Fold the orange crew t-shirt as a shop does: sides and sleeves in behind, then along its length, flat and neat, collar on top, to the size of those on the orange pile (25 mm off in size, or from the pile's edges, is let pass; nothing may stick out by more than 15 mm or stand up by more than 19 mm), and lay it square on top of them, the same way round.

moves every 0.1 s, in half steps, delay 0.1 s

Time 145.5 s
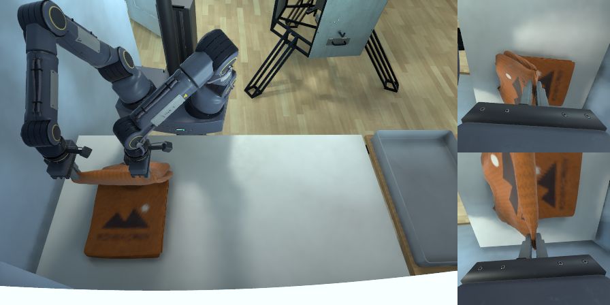C557 R382714360500600500503500400008e377621431 L439714362500600501503501400007e495624407

R502528472 L502528472
R502526474 L502526474
R501524479 L501526479
R501522482 L501524482
R501520484 L501520484
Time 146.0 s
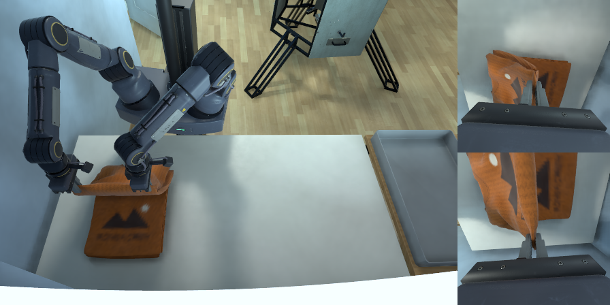C557 R382722352500600500503500400008e378626422 L439722354500600500503500400007e492629401

R501512490 L503510491
hold
hold
L500498503
hold
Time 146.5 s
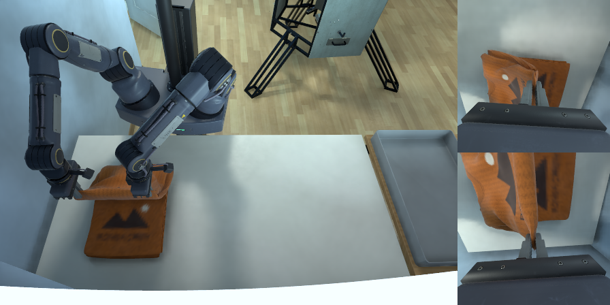C557 R382725350500600500503500400008e379629419 L439725352500600500503500400007e492631399

hold
R500500494 L500500492
R500500483 L501500482
R499502472 L501502473
R499504469 L499504469
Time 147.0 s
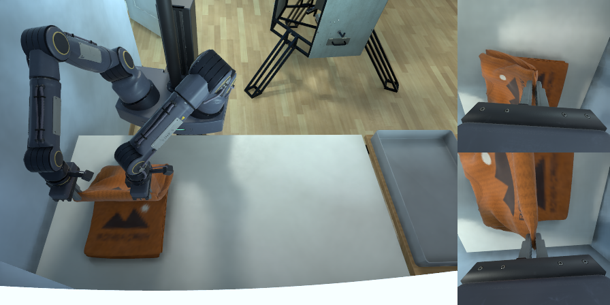C557 R382725347500600500503500400008e379630418 L439725349500600500503500400007e491632398

R501508467 L499508469
R501510467 L501512467
R501516470 L502516469
R501520470 L502520469
R501528473 L501528473
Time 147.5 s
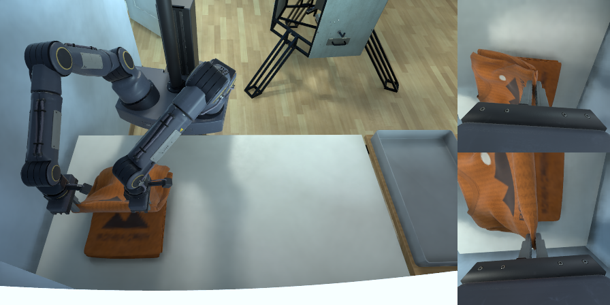C557 R382728339500600500503500400008e380636411 L439728340500600501503501400007e489638393

R501534473 L502536474
R502540474 L502540474
R502544474 L501544476
R501546476 L501546476
R501544479 L500544477
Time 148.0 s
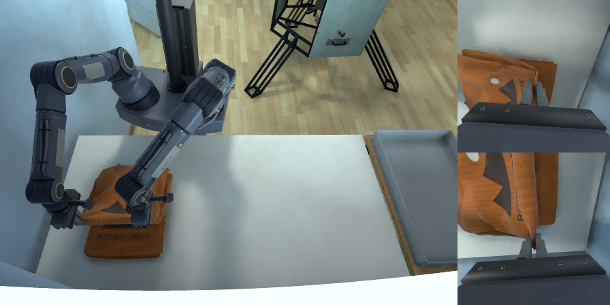C557 R382739331500600500503500400008e382646403 L439739333500600501503501400007e486646387

R502542480 L501542479
R502542480 L502542480
R501542479 L502542480
R501540482 L501540482
R501538484 L501538484
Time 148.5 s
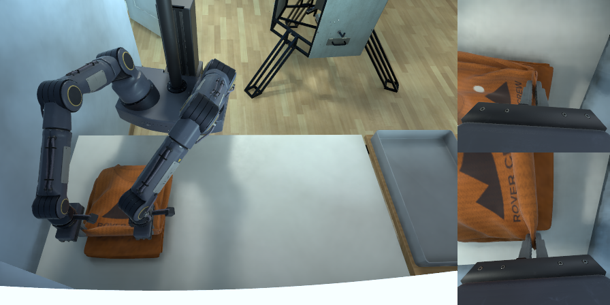C557 R382751325500600500503500400008e383657397 L439751327500600501503501400007e483656382

R501534487 L501536487
R500532489 L501532487
R501530490 L501530490
R500528492 L501528493
R501524493 L501524493
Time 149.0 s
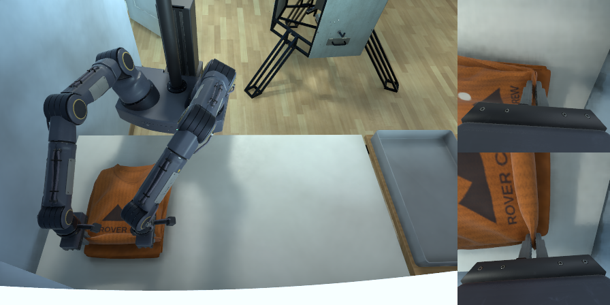C557 R383760321500600500503500400008e384666393 L439760323500600500503500400007e481664379

R500516497 L501516496
R501506501
hold
hold
R501506499 L501506499
R501512493 L501512493
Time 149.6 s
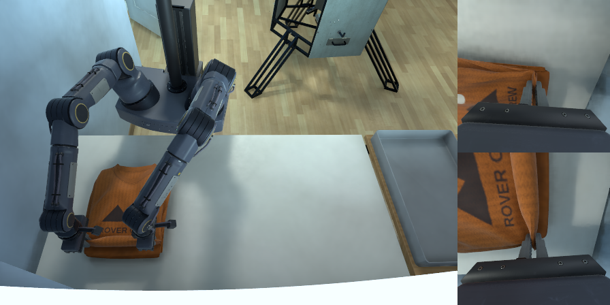C557 R382762320500600500503500400008e384670392 L439762322500600500503500400007e480667378

R501516493 L501516493
R501516493 L501514493
hold
hold
L503510500497500500500
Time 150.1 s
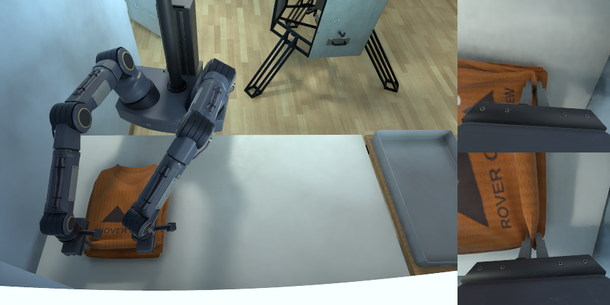C557 R382764319500600500503500400009e385675391 L439764321500600501503501400007e479670378

hold
hold
R501510496499500499511 L503508494500500500513
R501510490499500499527 L503508489500500500529
R502508483 L504508482
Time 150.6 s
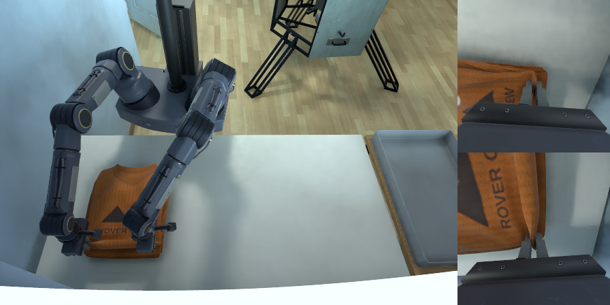C557 R382764318500600501503501400009e385675390 L439764320500600500503500400007e479671378

R502506480499500501539 L504508479499500499540
R501502482 L502500483
R500492486497500500519 L501494490499500499513
R501488490 L500488492
R503480491 L501480490
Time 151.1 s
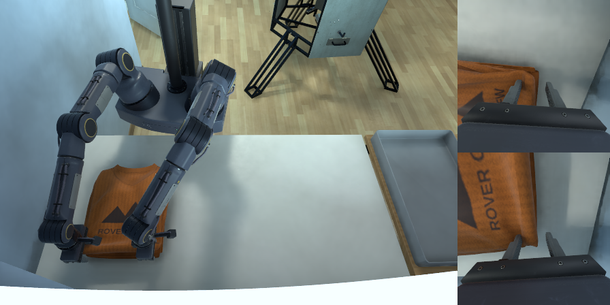C557 R383765313500600500503500400050e387684389 L440765315500600501503501400050e478675377

R503470494 L501468493499500501500
R501456499 L500456497
R500440508 L500442506
R499430518 L500430517
R499422533 L501420531
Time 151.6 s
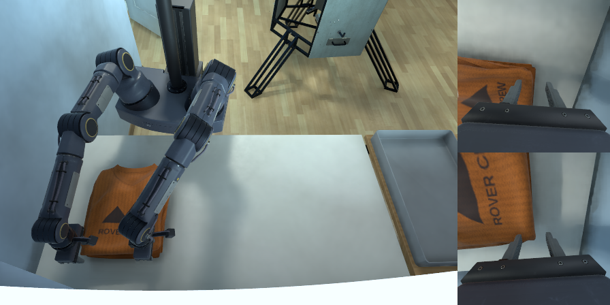C557 R383756312500600500503500400050e387681389 L440756314500600500503500400050e478671378

R501418548 L500418547
R500418561 L498420559
R499426571 L500426569
R499436579 L500436578
R500446583 L500448583
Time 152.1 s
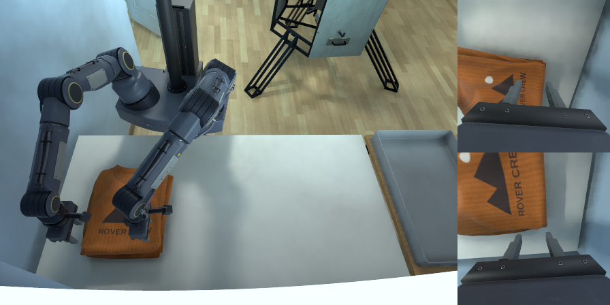C557 R382736324500600499503499400050e383652399 L439736326500600499503499400050e484650385

R499462582 L497462581
R499472574e483446550 L500472572
R500484547 L500484547
hold
hold
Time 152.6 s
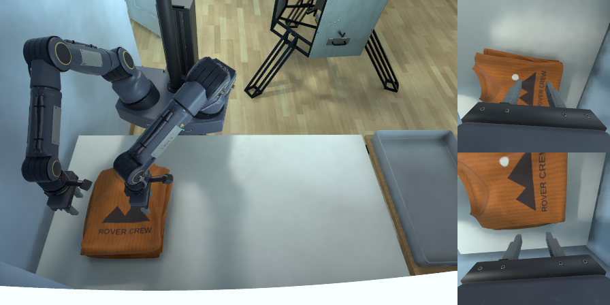C557 R382726342500600499503499400050e380634413 L439727344500600499503499400050e489636395

hold
hold
hold
B497499500
B487496500
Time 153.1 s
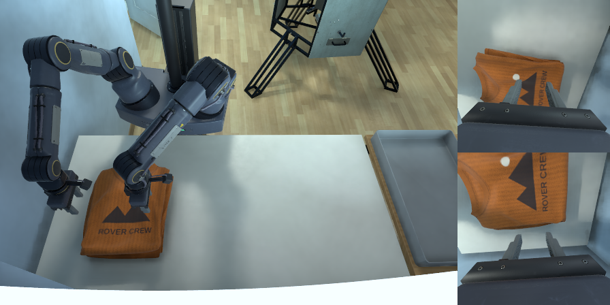C557 R382727342500600500503500400050e380634413 L439727344500600500503500400050e489636395

B473492500
B459489500
B449486500
B443484500
B442483500
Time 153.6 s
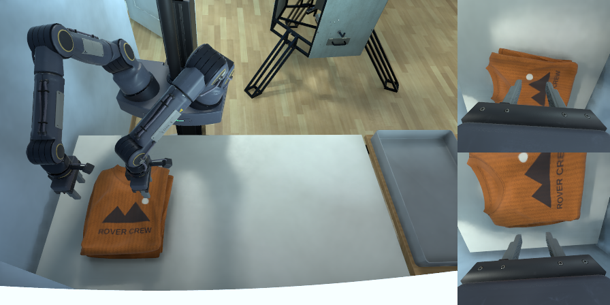C557 R380727358500600500503500400050e378633430 L437727360500600500503500400050e487635412

B445484500
B450486500
B460489500
B474493500
B488496500
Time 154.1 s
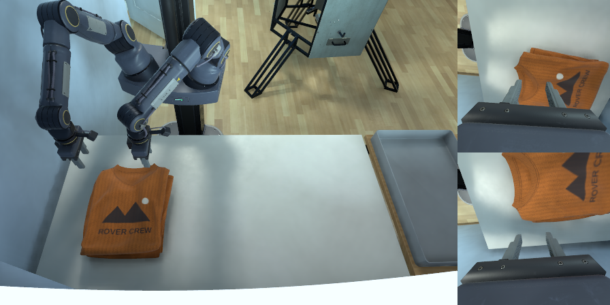C557 R376726386500600499503499400050e374634457 L433726388500600500503500400050e483636438

hold
hold
hold
hold
hold
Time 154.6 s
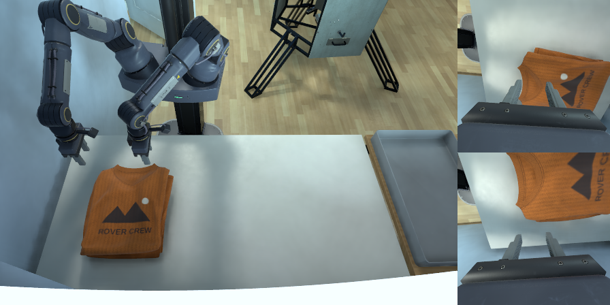C557 R376727388500600500503500400050e373634460 L433727390500600500503500400050e483636441

hold
hold
R503502506497492500500 L502502507497492500500
R504506513492484500497 L500506511492486500497
R506508514489480500500 L500510514489480500500
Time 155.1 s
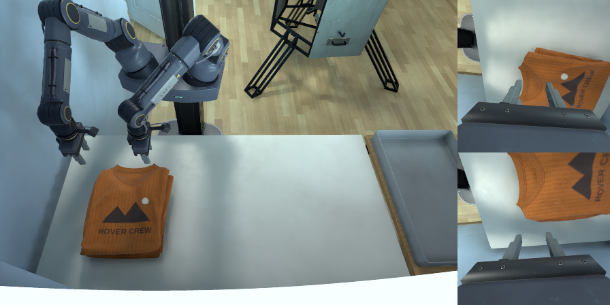C557 R376727389500600499505499400050e373634460 L433727391500600499505499400050e483635442

R506510514487478502500 L502512516487478502500
R506514514487476502500 L502514516486476500500
R507514515484474502500 L502514516484474502497
R506516517483474503500 L500516517483472503500
R507516518482472505495 L500516517483472506500
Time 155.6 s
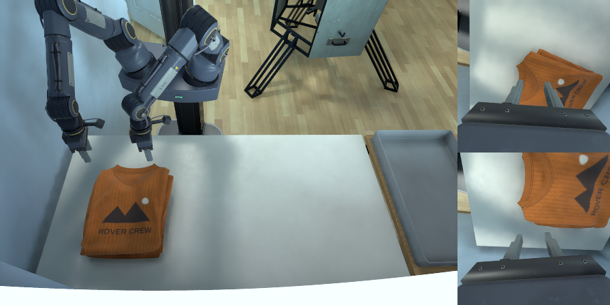C557 R377730392500599488525488404047e371629465 L433731394501599487525488404044e481630447

R507520518480470506500 L499518518480472506500
R509520517480470506500 L499520518480470506496
R509522517482470507500 L499522518480468509500
R507522518480468509496 L502524516480468509500
R507524518478468512500 L502526518479468510500
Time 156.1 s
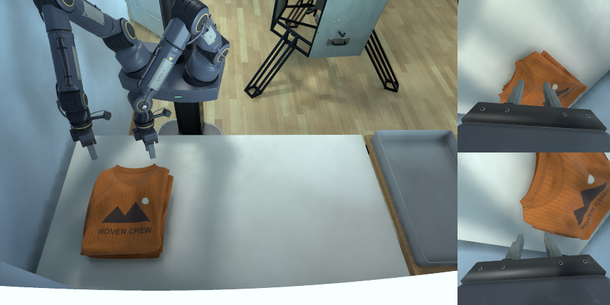C557 R379736396501596471550475417042e369626470 L432736398501596471551475418040e473626454

R507524515478470512500 L502526518478470512495
R509526517479470513500 L500526517478470512500
R509528517478470515495 L500528517478470515500
R509528517478470515500 L500528517478470515500
R509528517478472515500 L503526517478470517496
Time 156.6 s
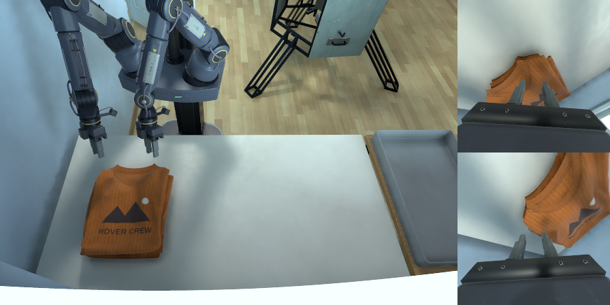C557 R381743400501588453574468441033e376625469 L432744402501588453574467441035e451626468

R507528515478474517500 L502526516478472517500
R507524513478476517500 L502526513478474517500
R504512507486486512500 L502514507485484510500e437558554
R503504503493494504497 Le482518516
R503500500499500501497
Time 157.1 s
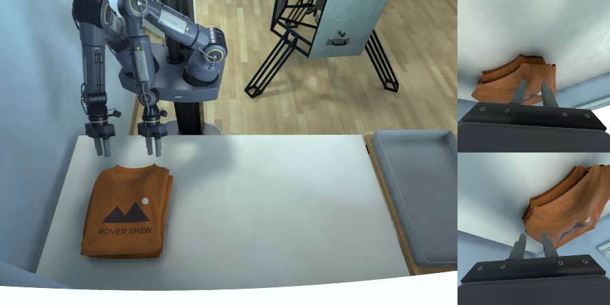C557 R382750404502579439589470465033e399631462 L432750405502578438589470465031e423643490

R501500501500500500497 Le510492487
R501498501500500500497
Le510492487
hold
Le510492487
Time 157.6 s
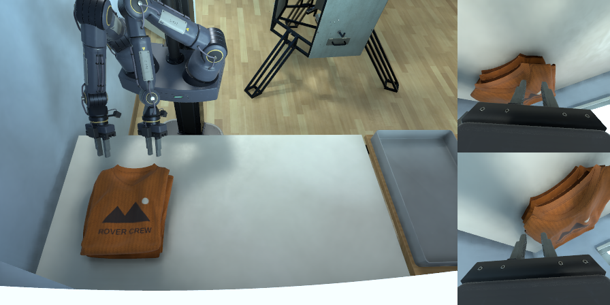C557 R382750403502578438589470466030e400631461 L432750405502578438589470466031e424641488

hold
hold
Le511492486
hold
Le515488481
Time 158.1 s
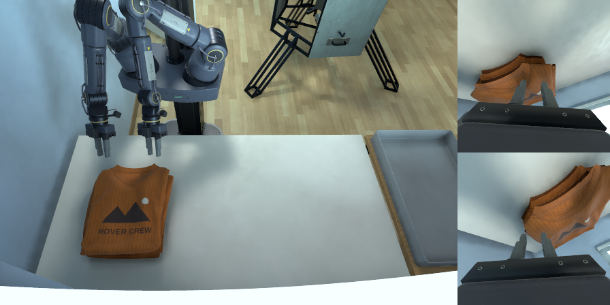C557 R382750403502578438589470465030e400631461 L432750405502578438589470465031e426640486

hold
Le518488478
Le523486473
Le530482465
Le537482458
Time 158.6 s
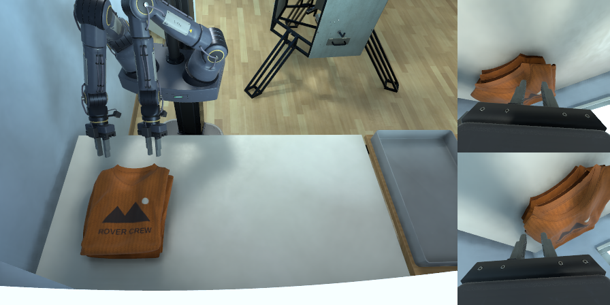C557 R382750403502578438589470465030e400631461 L432750405502578438589470466031e430636481

L501500501e547480448
R501504504497496503500 L503504503497496503497e550486440
R506516508487488510500 L503516506487488510500e536504437
R506522511483484514500 L502520510483486514500e523518442
L499514507489490512500e527514446
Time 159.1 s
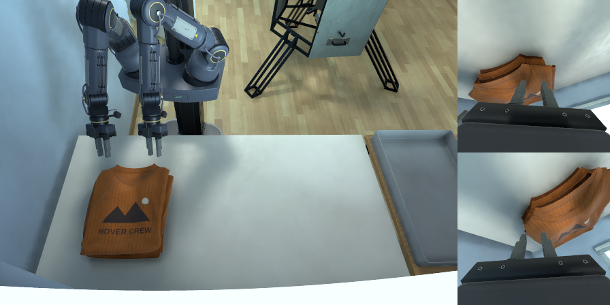C557 R383751404503576435591471470030e404634459 L432752406503576435591471470031e441633468

L499502504e539504451
Le543502452
R501500501499498501497 L500500503e542506454
R504512504493492507500 L501512504492494506500e518522459
R504522510485486513500e549558472 L502522507485486513500e498540462
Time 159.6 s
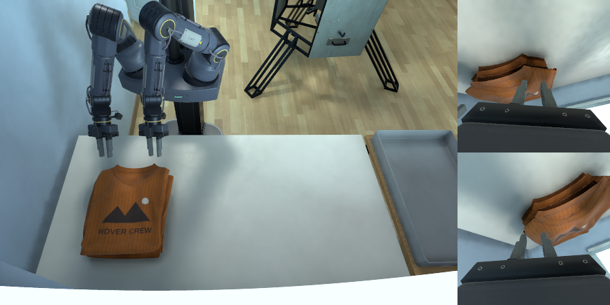C557 R383753405502573432593474476030e409638457 L432753406502573432594474476028e450635456

R504518510486488512500e543552475 L500520508488488513500e501538462
L500506506e519520466
L500498503499500501496e529512467
R501506504494496506500 L501506504494496503500e522526466
R503518506488490513500 L500518506486490512500e505546460
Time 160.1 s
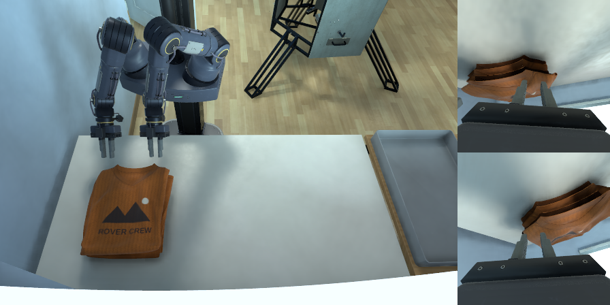C557 R384756406503568427596479484027e416646453 L432757408503568427597479484028e453642447

R503520508488490513497 L500520508488490513500e505550460
Le518536464
L500500503e532522470
R501502504497498503496 L500502503497498503500e526526473
R503514506492492509500 L500514506490494510500
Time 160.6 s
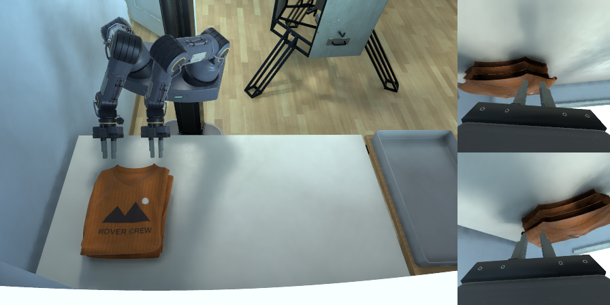C557 R384759407502563422598485491027e420654450 L432760408503563422598485491024e457651438

R504522507485488513500 L499522507483490514497
R503524508483488514500 L500524508483490514500e485562478
R503518508486492514500 L500518508488492513500e505562472
R503508506493496507500 L501510504493494507500e523546470
Le531534474
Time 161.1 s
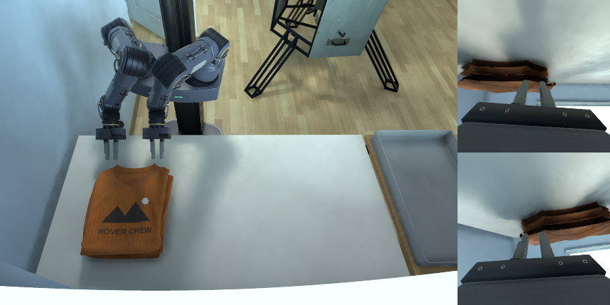C557 R384764408503555416600495500023e425668446 L432765410502554416600495500021e457664432

R499500501499500501497 Le532530478
R501506501494498506500 L500506503494498506500
R504512504490494507500 L501512504492496509500
R501510504 L501510504493496507500
R500504503497498503500 L500502503
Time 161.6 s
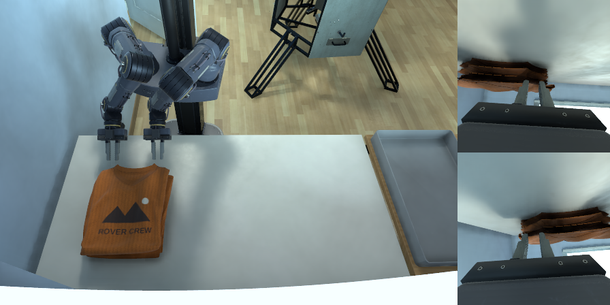C557 R385766408503551414600499502023e427673445 L432766410503551414600499503021e461673427

hold
hold
hold
hold
R501498501 L503492500504504501500
R504498501 L506486500507506501500
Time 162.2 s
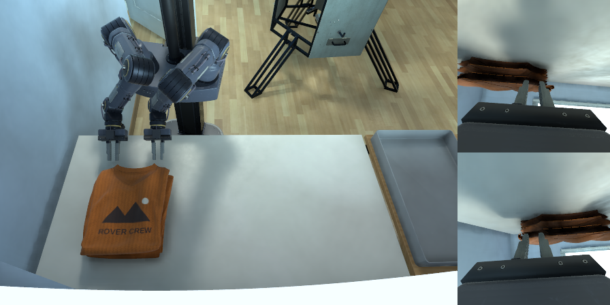C557 R385767409503550413600500503020e427674445 L432767410503550413600500504021e460674427

R507496504 L508484500510508501500
R507496504 L508482500513508501500
R509498503 L510480498514510503500
R510498504500500500503 L508480500513512501503
R510498504 L511478500513514501500
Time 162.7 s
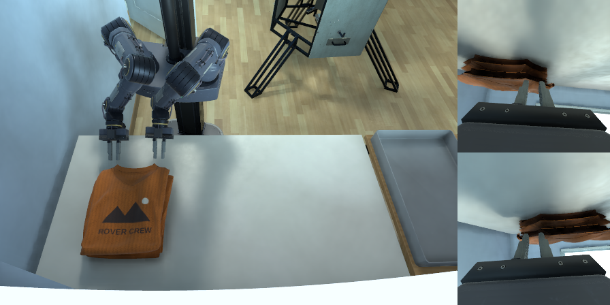C557 R386766409503550413600500503020e428673446 L434763410496558419600502497021e469665427

R510496504 L511478500514516500500e557458507
R510498504 L510478498513518498500e560456510
R510498504 L510478498513518498500
R510498504 L511478497513520496500
R511496503 L510480496513522496503
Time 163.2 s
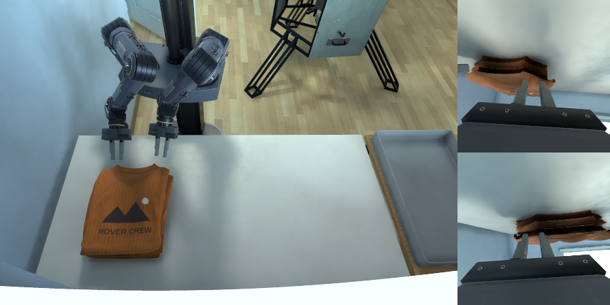C557 R389766409503550413600500503023e430673447 L437758409485567427598503482024e482653430

R513498504 L508482497511524494500
R511498505 L508482497513524493500
R511496505e511502508 L507484496511526491500
R511496503500500500503 L506486494510528490500
R511498503 L506490494508530489500
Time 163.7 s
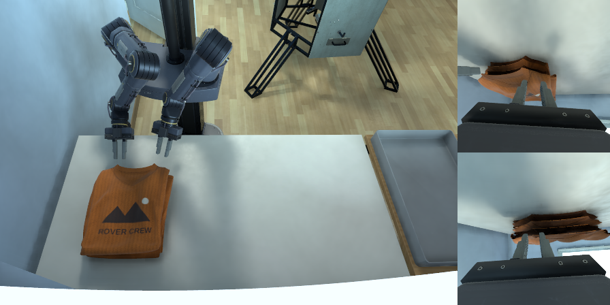C557 R392766410503550414600500503023e432671449 L439753408475576440592500462027e493642436

R511498503 L503494494508528489503
R511496505 L501496496507528487500
R513496504 L500498494508530486504
R513498504 L500502494507532484500
R510498504 L500502494505532483500
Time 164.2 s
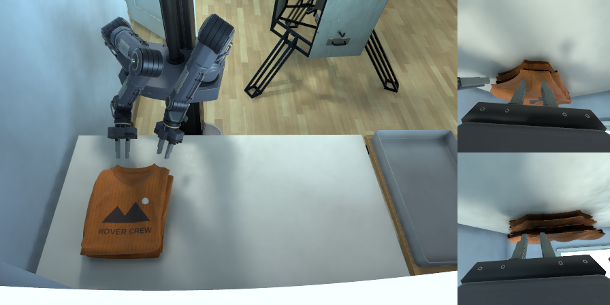C557 R395765411503550414600500503026e435670451 L440752406470583453578494438031e493634443

R510496504 L500504494507532481500
R511496505499500499503 L500502494505530480500
R513498504 L501504493505530480500
R510498504500500500500 L501506493507530479503
R510496504 L503506491505528477500
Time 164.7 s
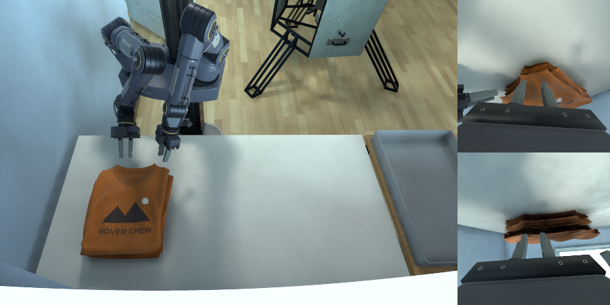C557 R399765411503550413600500503026e437669452 L440753404472590466556487418031e479629448

R510496504 L504506493505530477500
R510498504 L504508493505528477500e427514518
R510498504 L504508493507524479500
R506498503 L500504497504514487500
Le499504496
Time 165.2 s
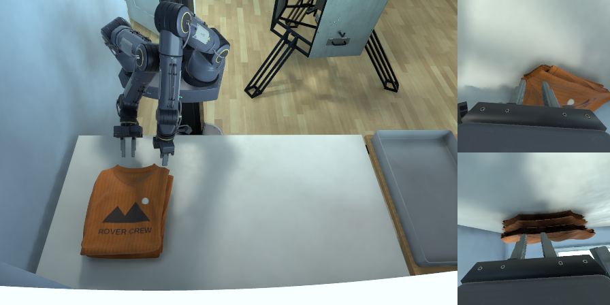C557 R401765412503550413600500503029e438668454 L441755401483596478530483406034e460631454

L503500503500502497500e515500490
R503498503 L504504499501508493500e497506494
R506498503 L501506496504516487500
L500506497504514487500e480512498
hold
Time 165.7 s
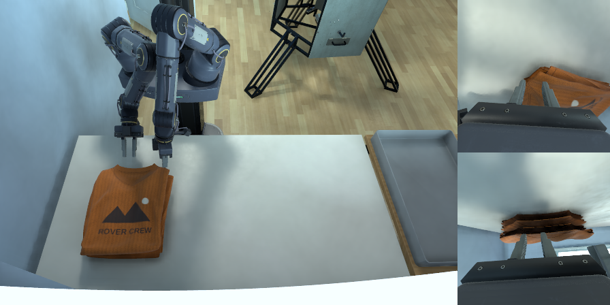C557 R402764412503550414600500503029e439667454 L442756400489598481521484404034e457633453

L501500501501502499500e515500490
R503498503 L503502500503508494500e505506491
R506498503 L503506497504514487503
R506498503 L501508496504518484500
R506498503 L501508496505516486500e488516489
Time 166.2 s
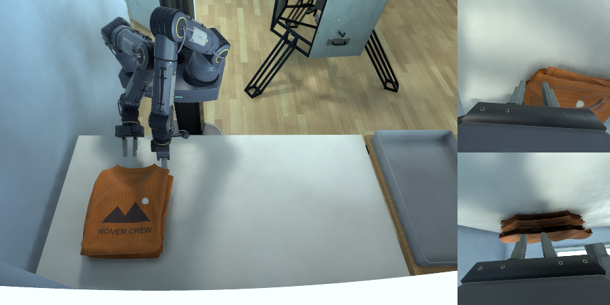C557 R403764412503550414600500503029e439667455 L442758400494599484512485402034e456635452

L503506497504510490500e498512487
L503502500501504496500
hold
hold
hold
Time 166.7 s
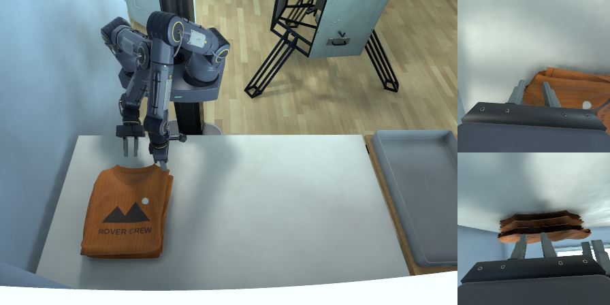C557 R404764412503550413600500503029e440667455 L442759399500599487503487401037e455637450

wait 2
Le510500493
Le520500488
L500502500
L500514500
L499526501
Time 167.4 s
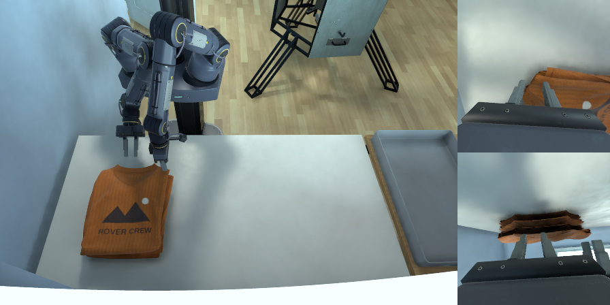C557 R404764412503550414600500503029e440667455 L442759399500599487503487401037e457637449

L500528503e502520480
L500524503e507518481
L500518503e507514484
L499514501e504512487
L499508501
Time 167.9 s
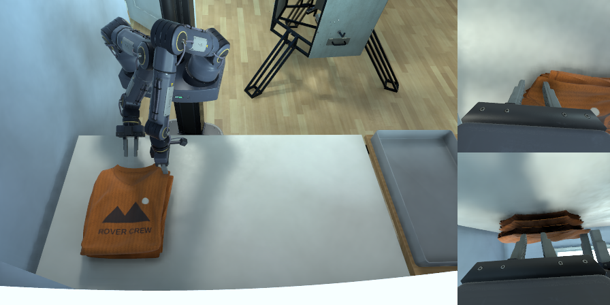C557 R404764412503550414600500503029e440667455 L442766399500599487503487401037e458641445

L500504503500500500495
L501500501
L501500499497500500492
L500502497
L500500497496500499500
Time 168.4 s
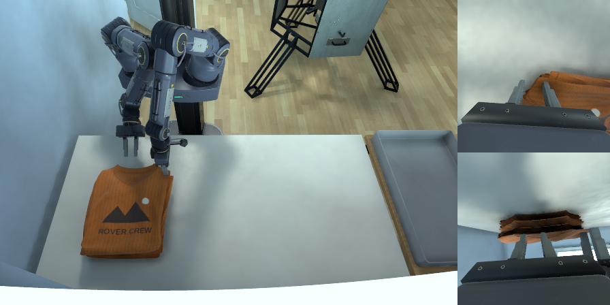C557 R404764412503550413600500503029e440667455 L442767398500599486503486401037e458642445

L500500497496500499500e503502497
L500500497494500500500
L501500496494500500500
L501500499494500500492e501500499
Le510502493
